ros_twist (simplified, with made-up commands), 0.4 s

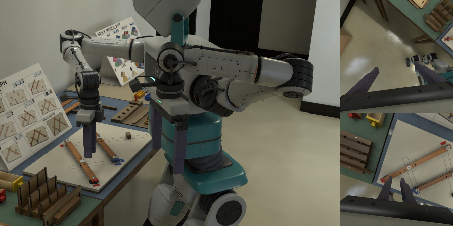R 345 -94 104, 1 0 -100, -55 -83 -1, 30. L 282 402 321, 0 0 -100, 0 -100 0, 128. Base. Camera 777 1488 942, -38 -84 -39, -91 40 4

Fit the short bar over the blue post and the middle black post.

right_twist: {linear: {x: -0.003, y: -0.017, z: 0.000}, angular: {x: 0.00, y: 0.00, z: 0.02}}
right_gripper: {position: 0.036}
left_twist: {linear: {x: -0.001, y: 0.002, z: 0.000}, angular: {x: 0.00, y: 0.00, z: 0.00}}
left_gripper: {position: 0.128}
cmd_vel: {linear: {x: 0.000, y: 0.000}, angular: {z: 0.000}}
